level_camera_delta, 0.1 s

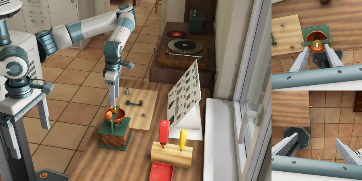R -308 620 694, 0 100 0, -36 0 -93, 128. L -95 821 1208, 0 100 0, -20 0 -98, 54. Base. Camera 1080, 0 54 84, 100 -1 0

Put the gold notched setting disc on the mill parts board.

L500516500 B500500500
